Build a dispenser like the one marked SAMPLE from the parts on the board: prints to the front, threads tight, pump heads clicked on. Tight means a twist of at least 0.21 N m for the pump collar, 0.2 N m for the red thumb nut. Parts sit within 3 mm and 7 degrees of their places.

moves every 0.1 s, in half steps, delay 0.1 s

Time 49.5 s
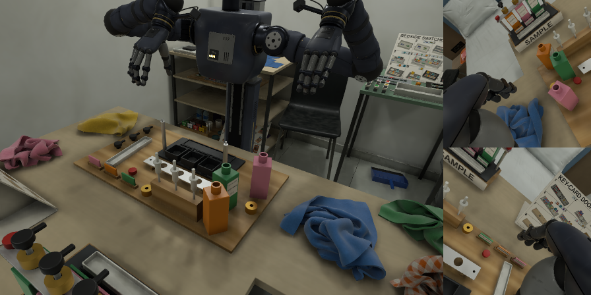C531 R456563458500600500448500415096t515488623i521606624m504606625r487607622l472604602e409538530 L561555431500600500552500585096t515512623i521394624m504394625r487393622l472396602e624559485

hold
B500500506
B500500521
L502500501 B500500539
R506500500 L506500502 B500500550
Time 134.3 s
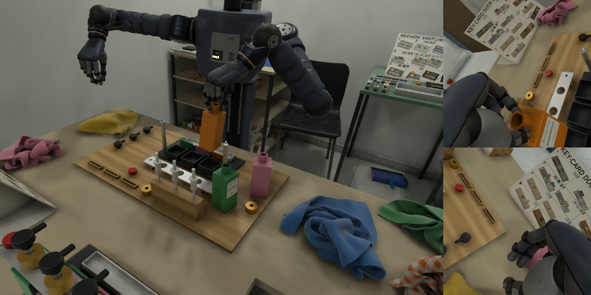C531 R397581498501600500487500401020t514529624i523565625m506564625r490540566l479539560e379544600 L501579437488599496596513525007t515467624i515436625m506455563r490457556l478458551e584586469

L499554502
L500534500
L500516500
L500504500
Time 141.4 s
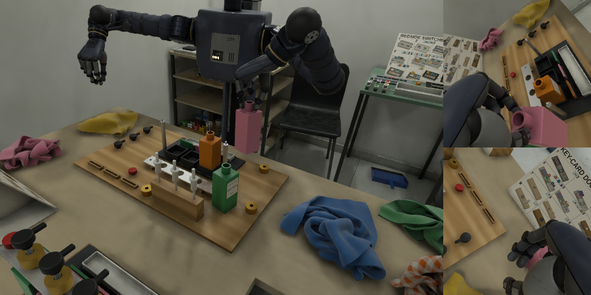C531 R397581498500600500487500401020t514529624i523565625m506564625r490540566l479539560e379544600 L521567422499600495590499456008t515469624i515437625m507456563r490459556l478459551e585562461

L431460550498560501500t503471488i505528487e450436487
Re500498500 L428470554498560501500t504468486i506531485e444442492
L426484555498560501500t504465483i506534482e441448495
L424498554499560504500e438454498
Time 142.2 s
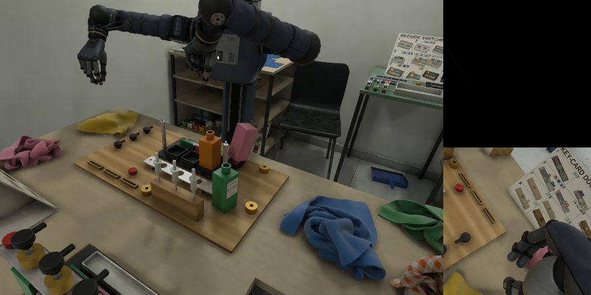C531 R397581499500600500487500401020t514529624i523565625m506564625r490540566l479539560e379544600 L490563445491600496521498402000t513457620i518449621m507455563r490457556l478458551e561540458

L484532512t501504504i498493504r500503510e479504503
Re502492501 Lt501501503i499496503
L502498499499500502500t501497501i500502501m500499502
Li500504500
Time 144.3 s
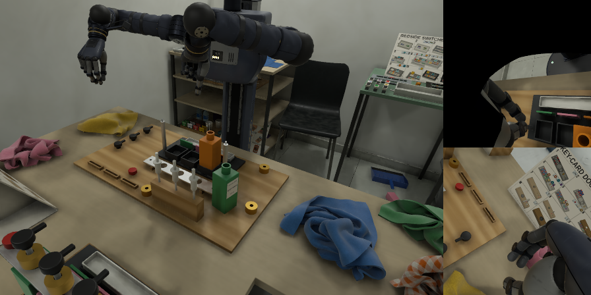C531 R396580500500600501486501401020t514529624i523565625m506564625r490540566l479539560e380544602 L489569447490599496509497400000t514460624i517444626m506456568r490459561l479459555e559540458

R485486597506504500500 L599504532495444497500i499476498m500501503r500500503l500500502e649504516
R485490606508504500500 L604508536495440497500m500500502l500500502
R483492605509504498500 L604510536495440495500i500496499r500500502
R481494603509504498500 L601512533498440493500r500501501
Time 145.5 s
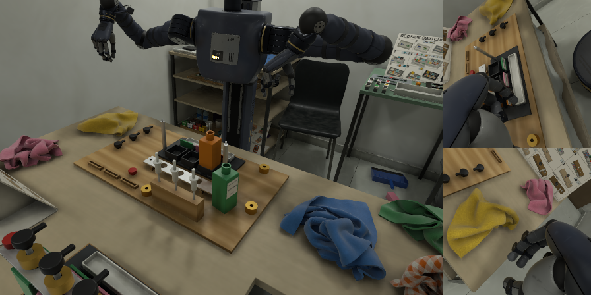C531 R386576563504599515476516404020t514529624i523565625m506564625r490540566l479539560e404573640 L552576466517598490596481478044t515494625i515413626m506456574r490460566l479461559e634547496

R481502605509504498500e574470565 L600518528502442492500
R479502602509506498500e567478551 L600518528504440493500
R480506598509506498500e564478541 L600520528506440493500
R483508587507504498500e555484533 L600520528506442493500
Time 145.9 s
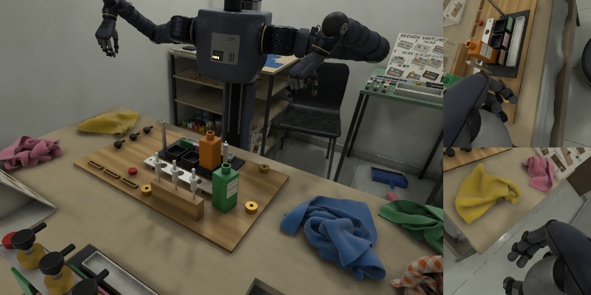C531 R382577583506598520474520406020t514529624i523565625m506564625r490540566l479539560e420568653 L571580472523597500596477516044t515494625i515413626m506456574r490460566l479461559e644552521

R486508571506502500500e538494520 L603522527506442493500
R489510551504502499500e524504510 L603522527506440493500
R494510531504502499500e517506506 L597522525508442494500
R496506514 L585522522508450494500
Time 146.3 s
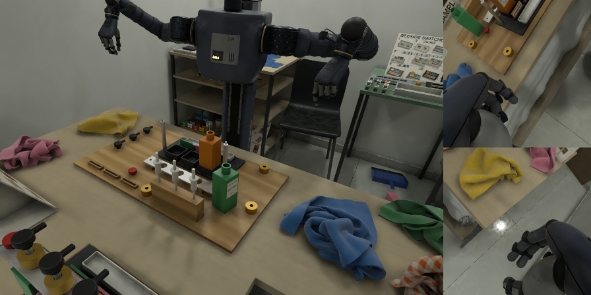C531 R379579602508597524471525408020t514529624i523565625m506564625r490540566l479539560e429566658 L596585480524596517576471558044t515494625i515413626m506456574r490460566l479461559e647555545

L572520519505460495500e489504557
L553516512503470497500e492510539
L533512507502480499500e494508521
L514506504e497500510
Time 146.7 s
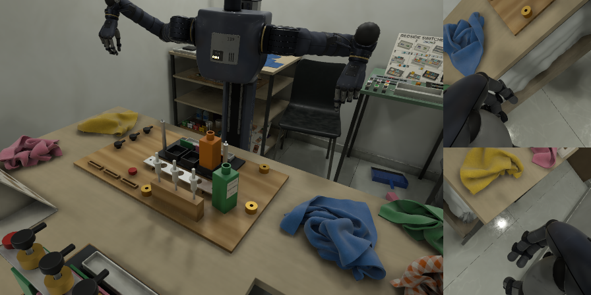C531 R378579603508597525471526408020t514529624i523565625m506564625r490540566l479539560e429567658 L611589484519594528553467578044t515494625i515413626m506456574r490460566l479461559e645556559

hold
hold
hold
L500500500
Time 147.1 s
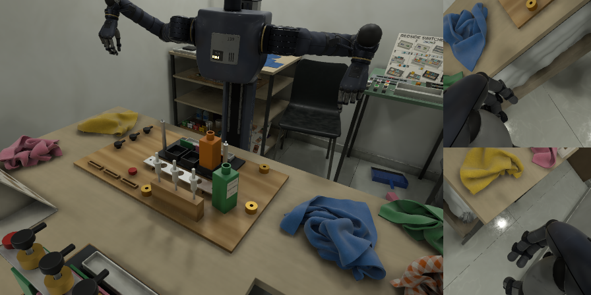C531 R378579603508596525471526408020t514529624i523565625m506564625r490540566l479539560e429567658 L613590485518594529550466579044t515494625i515413626m506456574r490460566l479461559e644556560

R502504501 L500504500
R500510500e502512501 L500510500e500510500
R500518500e500520500 L500518500e500520500
R500524500e498526499 L500524500e500528500
R500530500e500530500 L500528500e500532500
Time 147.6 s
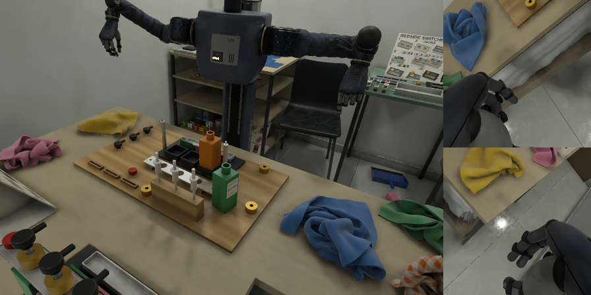C531 R378582603508597525471526408020t514529624i523565625m506564625r490540566l479539560e430569658 L613592485518594529551466579044t515494625i515413626m506456574r490460566l479461559e644558560

R500536500e502534501 L500536500e499532502
R500542500e504536501 L500542500e499532504
R500540500e504536501 L500542500e499532502
R500536500e502534501 L500536500e499532502
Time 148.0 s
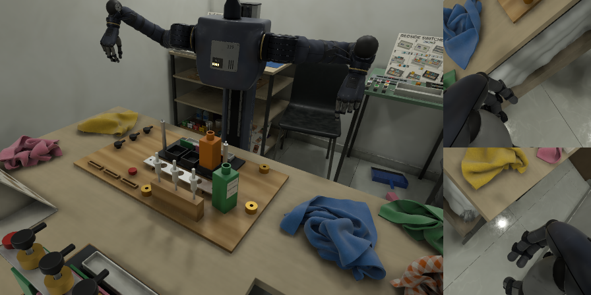C531 R379589603508596525471526408020t514529624i523565625m506564625r490540566l479539560e430576658 L613599485518594529551466579044t515494625i515413626m506456574r490460566l479461559e644565560

R500534500e502532501 L500532500e500532500
R500532500e500532500 L500532500e500532500
R500530500e500532500 L500532500e500532500
R500528500e498530499 L500528500e500530500
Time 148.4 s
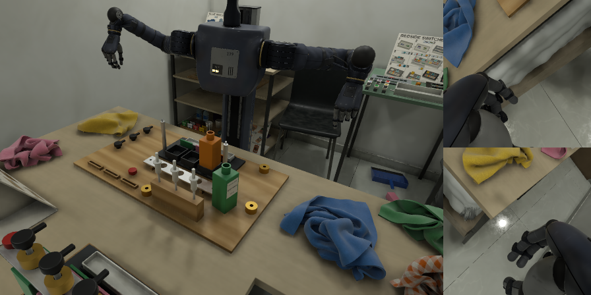C531 R379596603508596525471526408020t514529624i523565625m506564625r490540566l479539560e431583658 L613606485518594529551466579044t515494625i515413626m506456574r490460566l479461559e644572560

R500528500e499530502 L500528500e500532500
R500534500e499536502 L500534500e501538498
R500542500e500544500 L500544500e500544500
R500542500e500544500 L500542500e500542500
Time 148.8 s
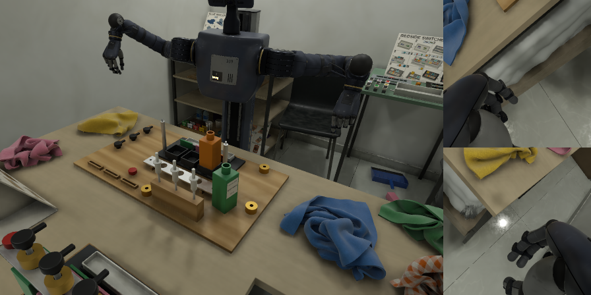C531 R379604603508597525471526408020t514529624i523565625m506564625r490540566l479539560e430590658 L613614485518594529551466579044t515494625i515413626m506456574r490460566l479461559e644579560

R500542500e500542500 L500542500e500540500
R500544500e502542501 L500544500e500542500
R498538499e500540500 L500540500e500540500
R500536500e500538500 L500536500e500536500
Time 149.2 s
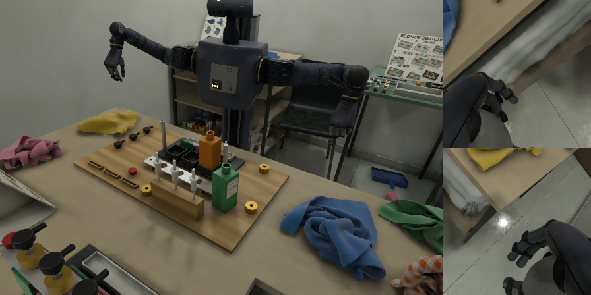C531 R379612603508596525471526408020t514529624i523565625m506564625r490540566l479539560e430599658 L613622485518594529551466579044t515494625i515413626m506456574r490460566l479461559e644588560

R500538500e500538500 L500536500e500538500
R500540500e502540501 L500538500e500540500
R500536500e500536500 L500536500e500536500
R500536500e502536501 L500536500e500534500
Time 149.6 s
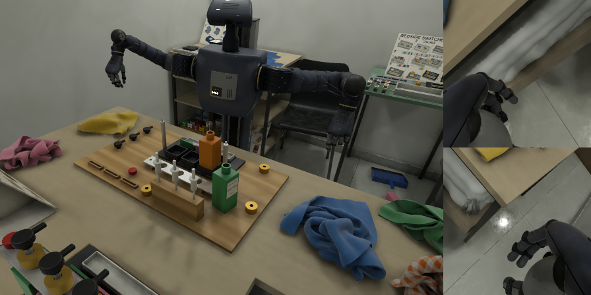C531 R378620603508596525471526408020t514529624i523565625m506564625r490540566l479539560e430607658 L613630485518594529551466579044t515494625i515413626m506456574r490460566l479461559e644597560

R500532500e500532500 L500532500e500534500
R500530500e500532500 L500530500e500532500
R500530500e500532500 L501530498e502530499
R500536500e502534501 L501536498e502532501
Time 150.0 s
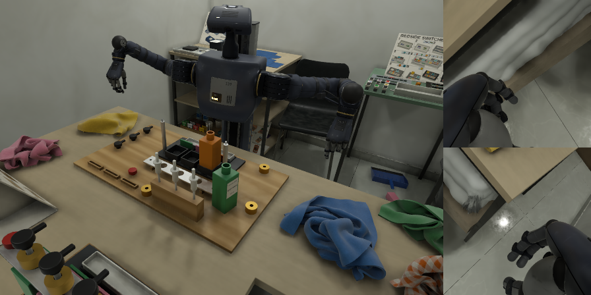C531 R378628603508597525471526408020t514529624i523565625m506564625r490540566l479539560e430614658 L613638485518594529551466579044t515494625i515413626m506456574r490460566l479461559e644604560

R500536500e500534500 L500536500e500536500
R500532500e500534500 L499534502e500536500
R500530500e500534500 L500532500e500534500
R500532500e500532500 L500530500e500532500
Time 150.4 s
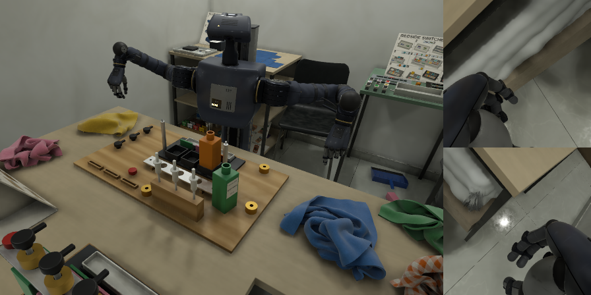C531 R379636603508596525471526408020t514529624i523565625m506564625r490540566l479539560e430622658 L613646485518594529551466579044t515494625i515413626m506456574r490460566l479461559e644611560

R500532500e500532500 L500530500e500532500
R500532500e500532500 L500532500e500532500
R500530500e500532500 L500532500e500532500
R500530500e499532502 L500530500e500532500
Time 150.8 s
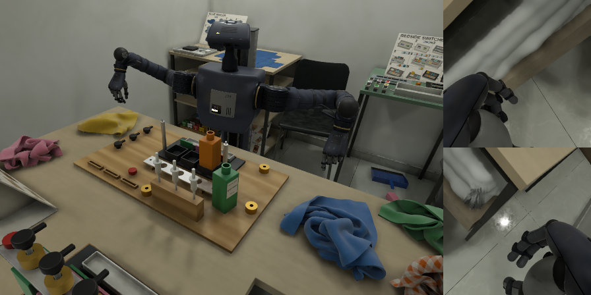C531 R378642603508597525471526408020t514529624i523565625m506564625r490540566l479539560e430629658 L613652485518594529551466579044t515494625i515413626m506456574r490460566l479461559e644618560

R500536500e499538502 L500536500e500538500
R500546500e502544501 L500546500e500544500
R500544500e502542501 L500544500e500542500
R500542500e500542500 L500540500e500540500
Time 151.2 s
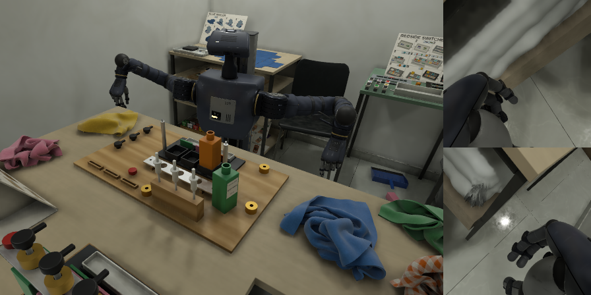C531 R379650604508596525471526408020t514529624i523565625m506564625r490540566l479539560e430637658 L613660485518594529551466579044t515494625i515413626m506456574r490460566l479461559e644626560

R500540500e500542500 L500540500e500542500
R500540500e500540500 L500540500e500540500
R500538500e500540500 L500538500e500540500
R500536500e500538500 L500538500e500538500
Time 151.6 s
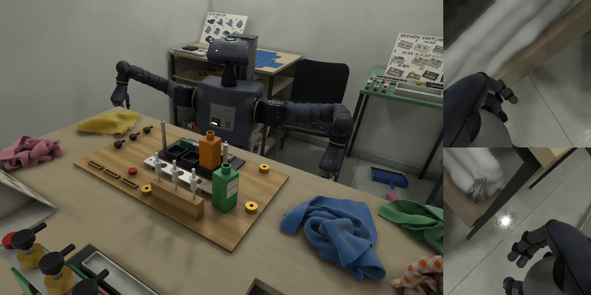C531 R379659604508597525471526408020t514529624i523565625m506564625r490540566l479539560e430645658 L613669485518594529551466579044t515494625i515413626m506456574r490460566l479461559e644634560

R498534499e500536500 L500536500e500536500
R500534500e500534500 L500534500e500534500
R500534500e500536500 L500534500e500534500
R500536500e502536501 L500536500e500534500
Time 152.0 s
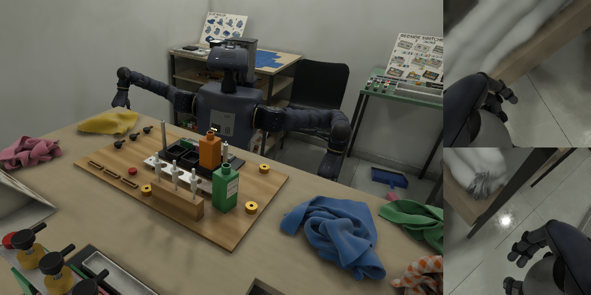C531 R378667603508597525471526408020t514529624i523565625m506564625r490540566l479539560e430653658 L613677485518594529551466579044t515494625i515413626m506456574r490460566l479461559e644642560

R500534500e500534500 L500534500e500532500
R500534500e500534500 L500534500e500534500
R500532500e500534500 L500532500e500536500
R500528500e500530500 L500528500e501532498
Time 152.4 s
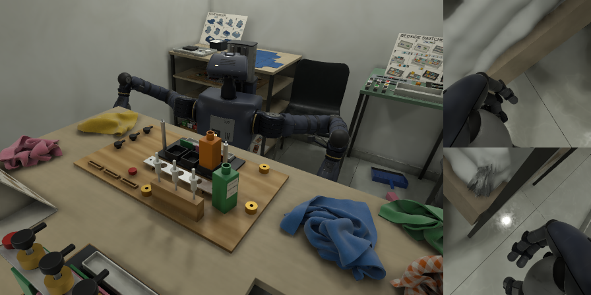C531 R378674604508597525471526408020t514529624i523565625m506564625r490540566l479539560e430660658 L613684485518594529551466579044t515494625i515413626m506456574r490460566l479461559e644649560

R500522500e498528501 L500522500e501530498
R500516500e496522501 L500516500e501526496
R500508500e496514499
Re500504500
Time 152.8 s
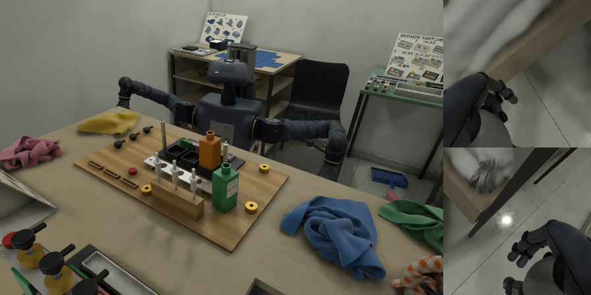C531 R378679604508597525471526408020t514529624i523565625m506564625r490540566l479539560e430666658 L613689485518594529551466579044t515494625i515413626m506456574r490460566l479461559e644656560

hold
hold
hold
L507520504495506503500
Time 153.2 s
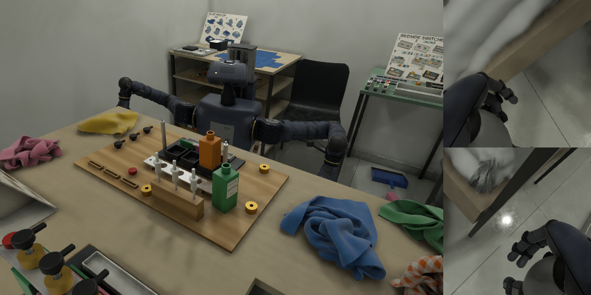C531 R378679604508597525471526408020t514529624i523565625m506564625r490540566l479539560e430667658 L613689485518594529551466579044t515494625i515413626m506456574r490460566l479461559e644656560

L516542510492514506500
L526564517487520509500e478536554
L534580521484526512500e471548565
L537588524484530514500e467552564
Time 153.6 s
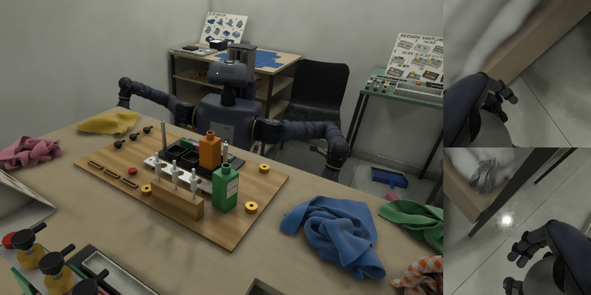C531 R378679604508596525471526408020t514529624i523565625m506564625r490540566l479539560e430667658 L617700487516596521561474575044t515494625i515413626m506456574r490460566l479461559e642660567

L537588524484530514500e466550549
L538590522483530516500e470546536
L538590522485532517500e486512523
L539590525487532517500e500486508
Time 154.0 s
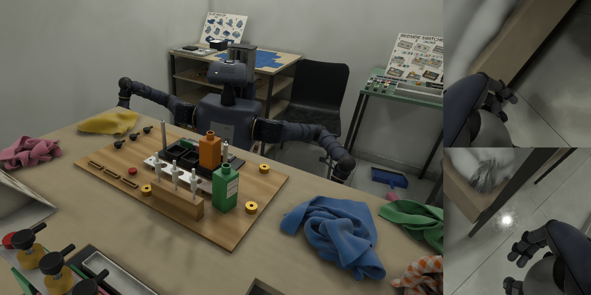C531 R378679604508597525471526408020t514529624i523565625m506564625r490540566l479539560e430667658 L625719491507600506578490561044t515494625i515413626m506456574r490460566l479461559e635671578

L540588523487530517500e511478490
L540590523489530518500e517484475
L540588523489530518500e524490457
L535578517492526516500e518510453
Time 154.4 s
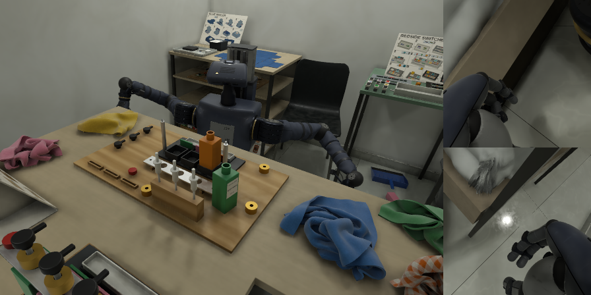C531 R378679604508597525471526408020t514529624i523565625m506564625r490540566l479539560e429667658 L632738496494600498590506543044t515494625i515413626m506456574r490460566l479461559e637668576

L529566514493522513500e509534459
L522548510496518509500
L514532508498512506500
L507514504499506504500
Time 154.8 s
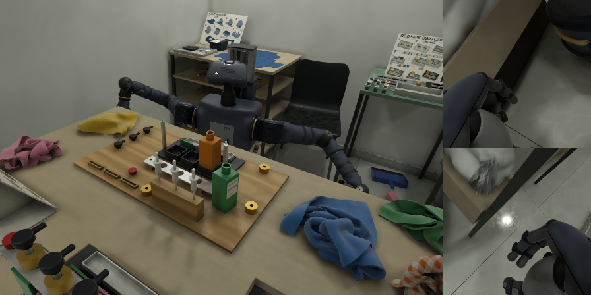C531 R379679604508597525471526408020t514529624i523565625m506564625r490540566l479539560e429667658 L638751499484599495595516528044t515494625i515413626m506456574r490460566l479461559e639672567

hold
L500500500
L498500499501500498500
hold
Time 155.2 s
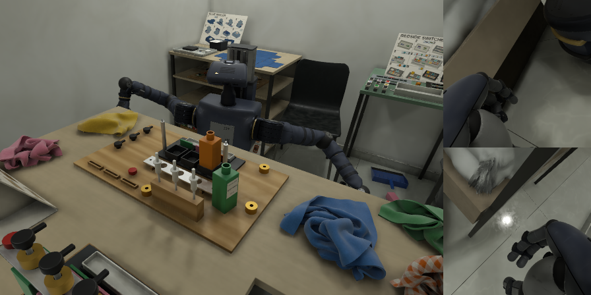C531 R378679604508597525471526408020t514529624i523565625m506564625r490540566l479539560e429667658 L638752499483598495595518527044t515494625i515413626m506456574r490460566l479461559e639674566

L500500500
L503498503501498498500
L512486509502492492500
L524470519506484483500
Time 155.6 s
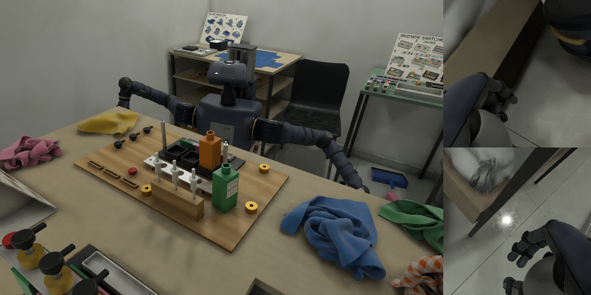C531 R378679604508596525471526408020t514529624i523565625m506564625r490540566l479539560e429667658 L638752499484599495595517527044t515494625i515413626m506456574r490460566l479461559e639674566

L537450531511474472500e498424547
L550438540516466463500e501374544
Re500500500 L555432543521462460500e499360529
L555432543522462462500e492378516
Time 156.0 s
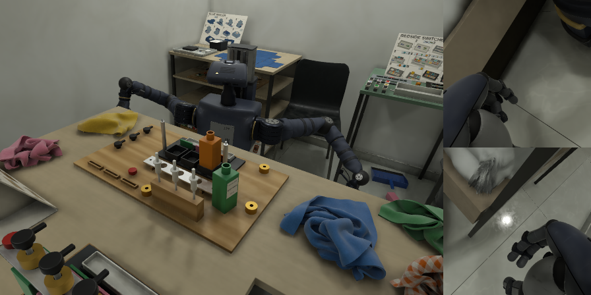C531 R378679604508597525471526408020t514529624i523565625m506564625r490540566l479539560e429667658 L648741507507600504588492547044t515494625i515413626m506456574r490460566l479461559e639658575

L557432542524462463500e485394509
L557434542528462466500
L558434540531464469500
L560434540533462469500
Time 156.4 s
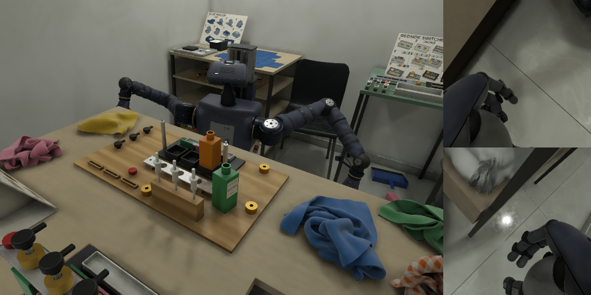C531 R378679604508597525471526408020t514529624i523565625m506564625r490540566l479539560e430667658 L661726516528592528566460564044t515494625i515413626m506456574r490460566l479461559e636633576

L560436539536462472500
L560436539538462475500
L564436540539462477500
L564436540540462480500
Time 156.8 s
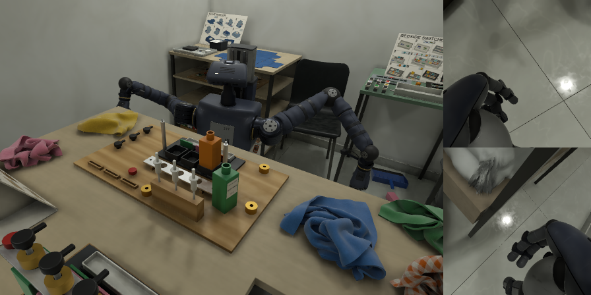C531 R378679604508596525471526408020t514529624i523565625m506564625r490540566l479539560e429667658 L674711526533574559536433564044t515494625i515413626m506456574r490460566l479461559e634617568

L564436540542464482500
L564438541543464484500
L565438542544462489500
L565440542543462493500
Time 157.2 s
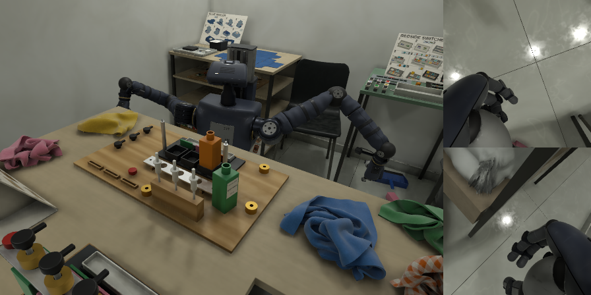C531 R378679604508597525471526408020t514529624i523565625m506564625r490540566l479539560e429667658 L688697536520548585511412547044t515494625i515413626m506456574r490460566l479461559e635611553

L560446539540468496500
L550454532534474497500
L536466522525480498500
L523476514516488500500
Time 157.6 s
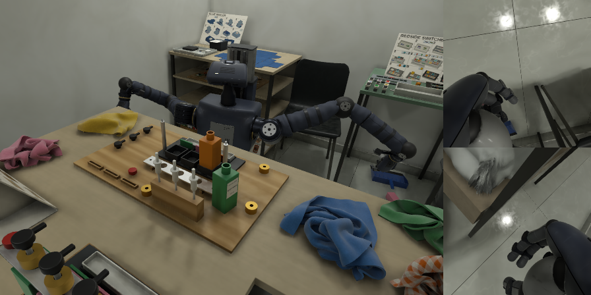C531 R378679604508597525471526408020t514529624i523565625m506564625r490540566l479539560e429667658 L698686543501525597501403525044t515494625i515413626m506456574r490460566l479461559e640617539

L513488507510494501500
hold
hold
hold
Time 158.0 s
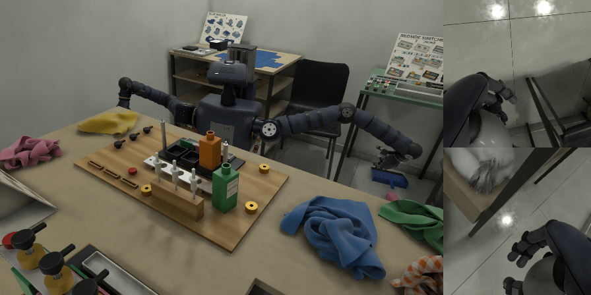C531 R378679604508597525471526408020t514529624i523565625m506564625r490540566l479539560e429667658 L701682545495517598500401517044t515494625i515413626m506456574r490460566l479461559e641621534

L494492484486506498500
L484480465469514498500
L475462444450520501500
L471454428437524504500
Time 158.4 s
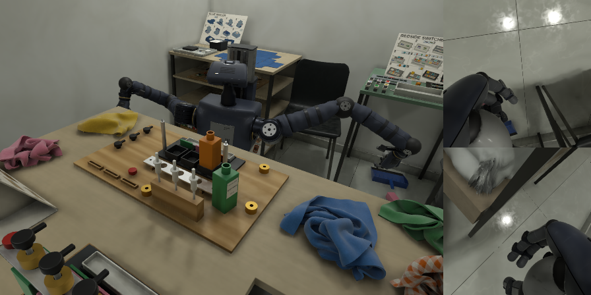C531 R379679603508596525471526408020t514529624i523565625m506564625r490540566l479539560e429667658 L700681542500527596500404527044t515494625i515413626m506456574r490460566l479461559e639617538

L469452422432528507500e472462582
L469454422431528509500e480482577
L470454424432528515500e490508570
L472456424433528520500
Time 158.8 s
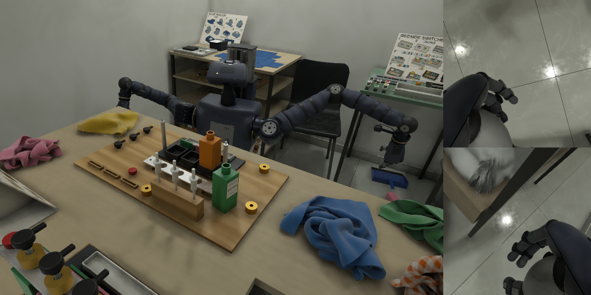C531 R378679604508596525471526408020t514529624i523565625m506564625r490540566l479539560e430667658 L693672522516573567516431571044t515494625i515413626m506456574r490460566l479461559e634608554

L472456424434528522500
L474458427436526524500
L478466434444524525500e526568513
L484472444453520523500e527566499
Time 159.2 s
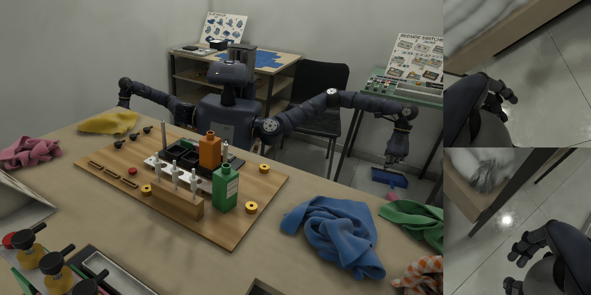C531 R378679604508597525471526408020t514529624i523565625m506564625r490540566l479539560e429667658 L687663505511597523540474588044t515494625i515413626m506456574r490460566l479461559e636617564

L488480460466516518500
L491486473478510513500
L495494486488506507500
hold
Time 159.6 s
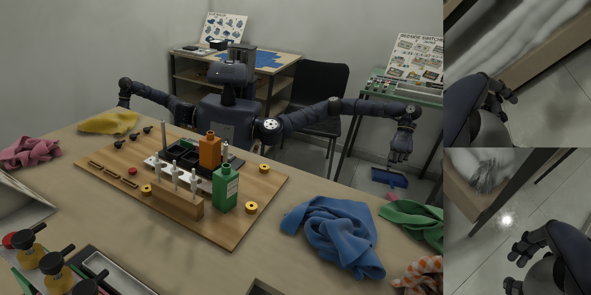C531 R378679604508596525471526408020t514529624i523565625m506564625r490540566l479539560e430667658 L684660497501600502550498586044t515494625i515413626m506456574r490460566l479461559e640627563

L500502500500500500500
hold
R500500500500498500500 L501498498502500499500
R503500505498486501500 L505488495512504493500
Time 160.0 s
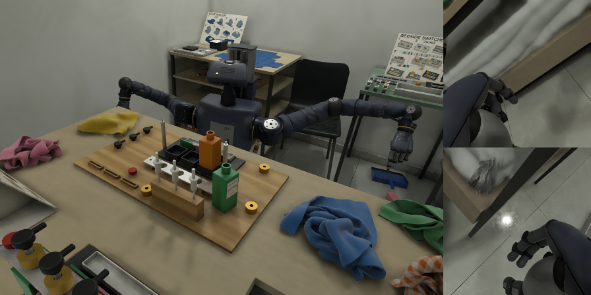C531 R378679604508597525471526408020t514529624i523565625m506564625r490540566l479539560e430667658 L684659496500600500551500586044t515494625i515413626m506456574r490460566l479461559e640628563

R506502510496470501500 L508474492524508486500
R508504517494450500500e504498501 L513458489540512475500
R509504521494434500500e510482509 L518448486550516466500
R510502523492428500500e512470511 L519444484554518460500
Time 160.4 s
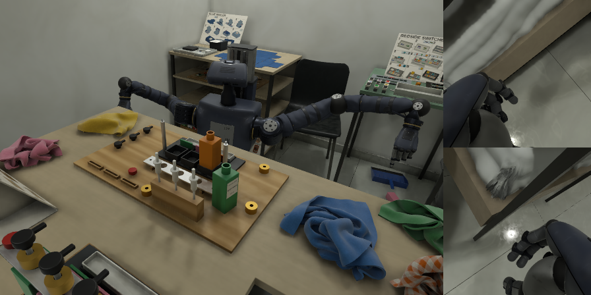C531 R380680606501597523497523403020t514529624i523565625m506564625r490540566l479539560e430667658 L687653495514597521555475580044t515494625i515413626m506456574r490460566l479461559e640620554

R510502523492428498500e508462510 L521446485552518458500
R510502525493428496500e506448510 L520446487551518455500
R510504525493428496500e502436507 L520448489551520455500
R510502525493428496500e499432504 L520448489550520453500
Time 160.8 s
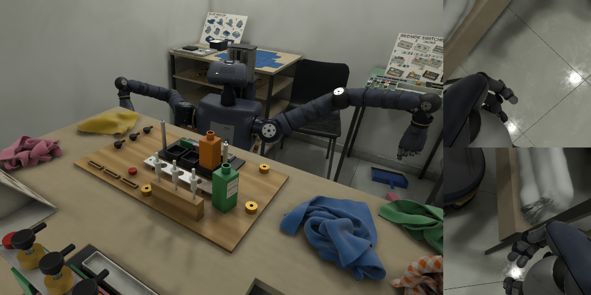C531 R382680611492599515548517414020t514529624i523565625m506564625r490540566l479539560e432659660 L693640494546573550549432554044t515494625i515413626m506456574r490460566l479461559e634606537

R510502525493428494500e496428499 L521450491546518452500
R508504525495428495500e491426494 L519456492540516457500
R508504525496428493500e488426489 L516462494532514463500
R508502523496428493500e488426484 L511474497522510473500
